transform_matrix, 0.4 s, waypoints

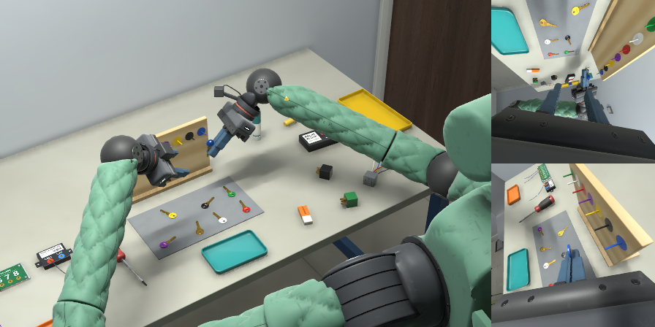R 883 247 926, -8 71 -70, 99 2 -10, 1. L 755 371 1019, 43 -66 -61, 89 18 43, 44. Camera -673 714 2188, 73 -26 -63, -35 -94 -2
right matrix: 0.062 0.994 -0.085 0.883 0.708 0.016 0.706 0.247 0.704 -0.104 -0.703 0.926; gripper: 0.001
left matrix: 0.172 0.886 0.431 0.755 0.727 0.181 -0.662 0.371 -0.665 0.428 -0.613 1.019; gripper: 0.044

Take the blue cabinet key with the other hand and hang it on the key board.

right matrix: 0.156 0.984 -0.090 0.915 0.733 -0.054 0.678 0.240 0.662 -0.172 -0.730 0.912; gripper: 0.000
left matrix: 0.166 0.889 0.427 0.746 0.725 0.184 -0.664 0.375 -0.669 0.420 -0.614 1.021
